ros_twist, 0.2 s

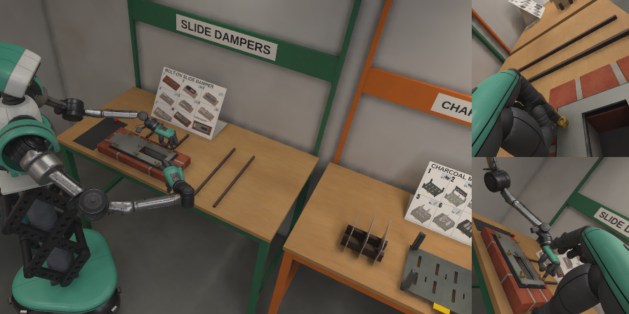R 476 -300 238, -1 65 -76, 0 76 65, 96, tips 15 -8 124, 21 102 125, 4 103 125, -13 103 121, -27 98 105. L 631 53 70, 18 -29 -94, -70 64 -33, 0, tips 21 -44 80, 17 -50 125, 6 -44 75, -10 -40 66, -22 -39 59. Base. Camera 119 -1430 1397, 39 64 -66, 88 -46 8

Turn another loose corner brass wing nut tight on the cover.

right_twist: {linear: {x: 0.000, y: 0.000, z: 0.000}, angular: {x: 0.00, y: 0.00, z: 0.00}}
right_gripper: {position: 0.096}
right_thumb: {thumb_x: 0.000, thumb_y: 0.000, thumb_z: 0.000}
right_index: {index_x: 0.000, index_y: 0.000, index_z: 0.000}
right_middle: {middle_x: 0.000, middle_y: 0.000, middle_z: 0.000}
right_ring: {ring_x: 0.000, ring_y: 0.000, ring_z: 0.000}
right_little: {little_x: 0.000, little_y: 0.000, little_z: 0.000}
left_twist: {linear: {x: -0.020, y: -0.032, z: 0.001}, angular: {x: 0.00, y: 0.00, z: 0.00}}
left_gripper: {position: 0.000}
left_thumb: {thumb_x: 0.000, thumb_y: 0.000, thumb_z: 0.000}
left_index: {index_x: 0.000, index_y: 0.000, index_z: 0.000}
left_middle: {middle_x: 0.000, middle_y: 0.000, middle_z: 0.000}
left_ring: {ring_x: 0.000, ring_y: 0.000, ring_z: 0.000}
left_little: {little_x: 0.000, little_y: 0.000, little_z: 0.000}
cmd_vel: {linear: {x: 0.000, y: 0.000}, angular: {z: 0.00}}
